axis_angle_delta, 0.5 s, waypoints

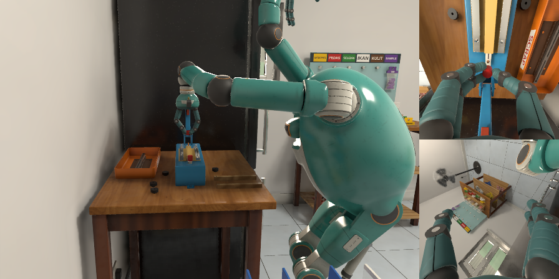R 119 -243 624, -49 -50 -71, 70 26 -66, 126, tips 0 -75 146, 12 74 147, -12 74 147. L 568 -21 141, 0 0 -100, 97 23 0, 8, tips 0 13 145, 12 -13 146, -12 -12 146. Base. Camera 307 1211 381, 13 -97 -21, -99 -14 1

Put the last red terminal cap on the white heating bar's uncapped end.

right position: 0.0 0.0 0.0
left position: 0.0 0.1 -3.2; rotation: -0.37 0.28 -0.89 0.1; gripper: 0.0; thumb: 0.0 -0.7 -0.2; index: 0.0 0.5 -0.2; middle: 0.0 0.6 -0.2
base: 0.0 0.0 0.0
